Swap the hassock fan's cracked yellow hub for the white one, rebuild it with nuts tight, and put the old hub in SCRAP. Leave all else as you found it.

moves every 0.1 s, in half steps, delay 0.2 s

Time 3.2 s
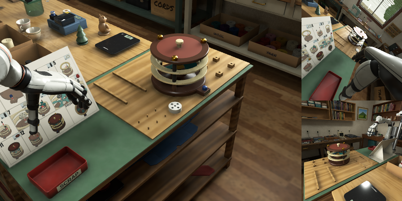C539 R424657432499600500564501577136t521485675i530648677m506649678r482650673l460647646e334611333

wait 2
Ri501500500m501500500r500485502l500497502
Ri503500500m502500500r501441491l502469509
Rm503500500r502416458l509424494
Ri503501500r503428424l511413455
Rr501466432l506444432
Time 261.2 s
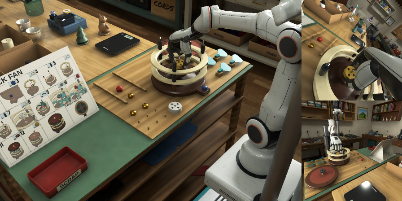C539 R527693561498600502434497575031t521531677i521603678m509562602r486558591l470556582e603610449

Rm500500496r500501496
Rm500500496r500501496l501501497
Rt501509499m500500496r500501496l500501497
hold
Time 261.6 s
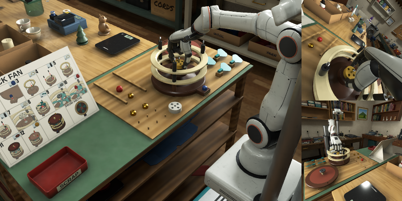C539 R527693561498600502434497575030t521531676i521602678m509561596r486558586l470557578e603610449

Rm500500496r500501496l500501497
hold
R502498499m500501497r500501497l500501497
hold
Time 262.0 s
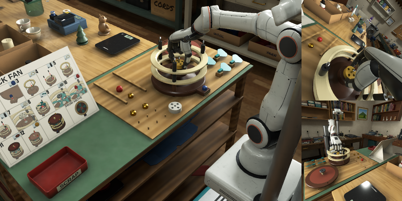C539 R527693561498600502434497575030t521531676i521602678m509562592r486559582l469559574e603610449

Rm500502498r499502498
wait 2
R502490499
R502480499
R502476499
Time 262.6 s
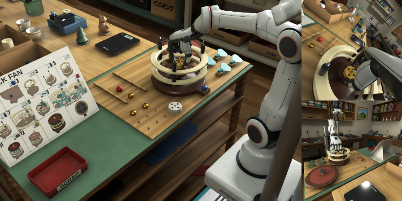C539 R527693560498600502433497575031t521531676i521603678m509564589r485560580l469559572e603610449

R501476498
R501476498
R502474499
R502470501
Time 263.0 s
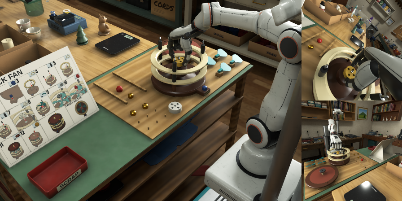C539 R527688560498600502434497575031t521531676i521603678m509564589r485560580l469559572e603610448

R499460496
R489448482500496500500
R473440465500490500500
R453434440500484500500
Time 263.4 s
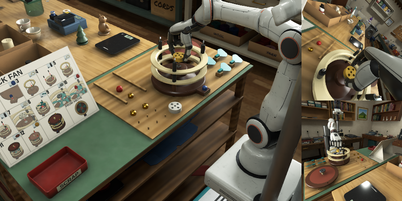C539 R526681560498600502433497574031t521531676i521603678m509564589r485560580l469559572e604611447

R437434421498478499500
R431436415498476499500
R429440413498476499500
R428446410498476499500
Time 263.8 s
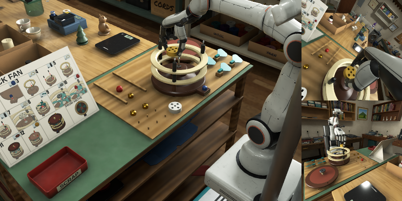C539 R515667546498600502424497565031t521531677i521602678m509564589r485560580l469559572e608611445

R425452407498476501500
R422464404496474501500
R422474404496474501500
R418484401498474501500
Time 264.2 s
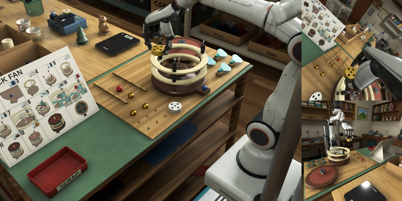C539 R499656526499600503414498550031t522531677i521602678m509564589r485560580l469559572e609611448

R418492401498476501500
R419502399495476503500
R420512402497476503500
R420522402498476501500
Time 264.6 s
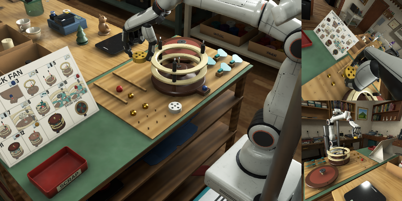C539 R481653504500600502406499533031t522531677i521602678m509564589r485560580l469559572e604610453

R420530402498476501500
R422540404497476503500
R423544407497474503500
R426550410498474501500
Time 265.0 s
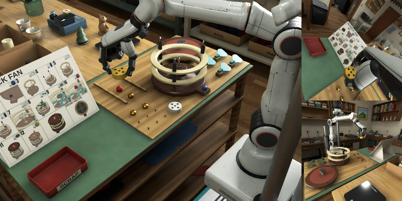C539 R463658483500600502401500516031t522531677i521602678m509564589r485560580l469559572e595610457

R427554408497474503500
R428558410497476503500
R429558413497476503500
R428562412497476503500
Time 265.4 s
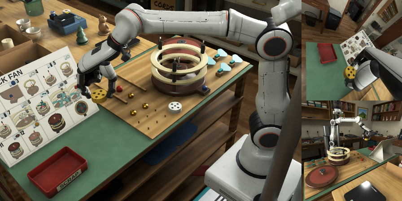C539 R447669463501600501400501496031t522531677i521602678m509564589r485560580l469559572e581612457

R429560415497478503500
R429560413497478503500
R429560413498476501500
R440552426498480501500
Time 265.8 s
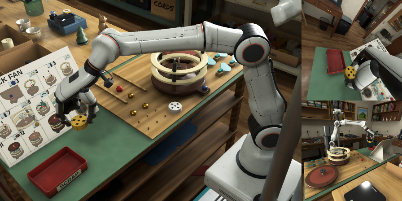C539 R431682443501600501402501479031t522531677i521602678m509564589r485560580l469559572e563617455

R455538445497486503500
R473522465496490505500
R485512481
R493504494
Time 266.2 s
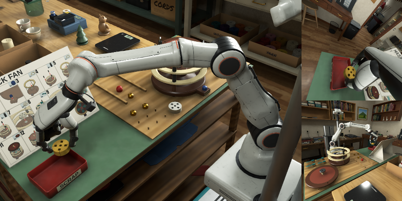C539 R419692429502600501406502465031t522531677i521602678m509564589r485560580l469559572e550624452

hold
hold
hold
hold
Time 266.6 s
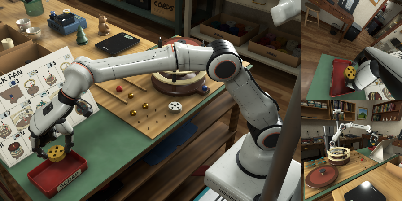C539 R417694427500600500407500464031t522531677i521602678m509564589r485560580l469559572e550625452

hold
R503498503
hold
hold
hold
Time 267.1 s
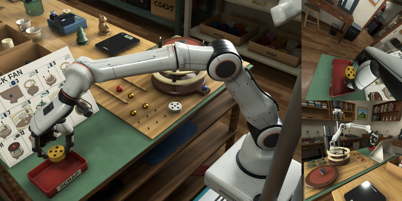C539 R417694427500600500407500464031t522531677i521602678m509564589r485560580l469559572e550625452

R504514501500498500500
R503532503
R501548504500498500500
R501554502500498500500
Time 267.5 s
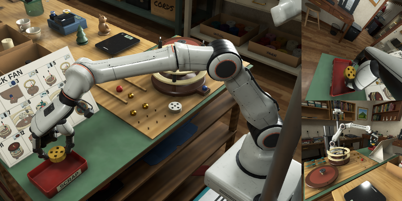C539 R418697428500600500407500464031t522531677i521602678m509564589r485560580l469559572e550625452

R504554501500498500500
R504546501
R502536501
R502526501
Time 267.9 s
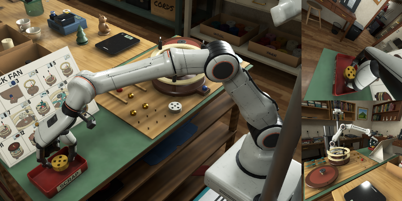C539 R418709428501600500407500462031t522531677i521602678m509564589r485560580l469559572e548626452

R502516501
R504508501
hold
hold
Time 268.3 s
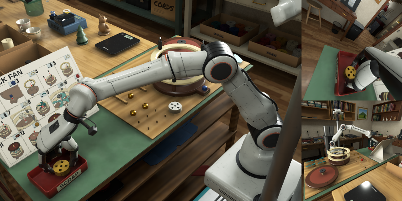C539 R418714428500600500407500462031t522531677i521602678m509564589r485560580l469559572e547627452

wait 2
R502500499
R502502499
R502506501
R502506501
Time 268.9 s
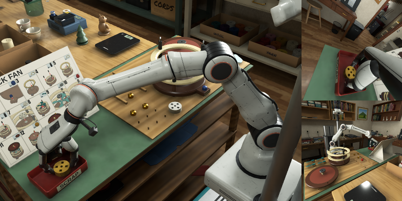C539 R418714428500600500407500462031t522531677i521602678m509564589r485560580l469559572e547627452

R502506501
R502506501
R502508501
R502496501
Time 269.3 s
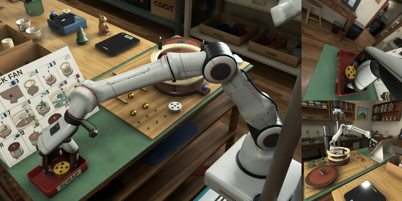C539 R417716428500600500407500462031t521530677i521602678m509564589r485560580l469559572e547627452

hold
hold
hold
hold
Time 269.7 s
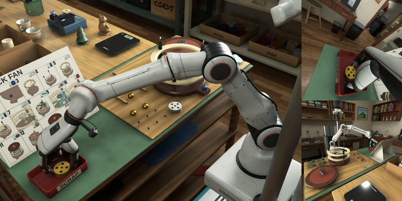C539 R417716428500600500407500462031t521530677i521602678m509564589r485560580l469559572e547627452

hold
Rt500506499i501494499
Rt500501500i500499500
Rt500499500i500501500
Rt500498500i500502500
Rt500498500i500502500
Rt500498500i500502500
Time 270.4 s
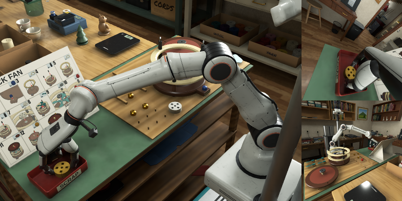C539 R417716428500600500407500462034t521528677i521604678m509564589r485560580l469559572e547627452

Rt500495500i500505500m500499505r500499502l501498503
Ri500505500m500499508r500499505l501497504
Rm500499508r501496507l501497508
Rm500500509r500498508l500499505
Rm500500508r500500506l500499503
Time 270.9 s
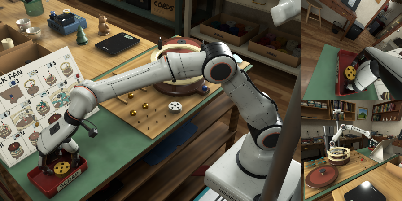C539 R417716428500600500407500462041t521524677i521609678m509563595r486559583l469557576e547627452

R502496499m500499507r500500506l501500502
R504486499r500500503l501500502
R504462501r500500503l501500502
R505442504500502500500t500499500i500501500r500500502l500500503
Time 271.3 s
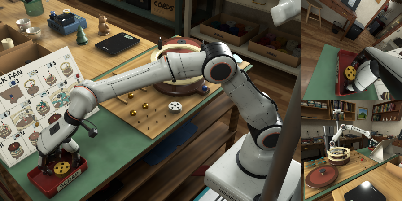C539 R418715428500600500407500462042t521523677i521610678m509562605r486557592l469556581e547627452

R514436510500510500500
R531440522500522500500i500501500
R557446540500540500500i500501500l501500501
R576454553500554500500
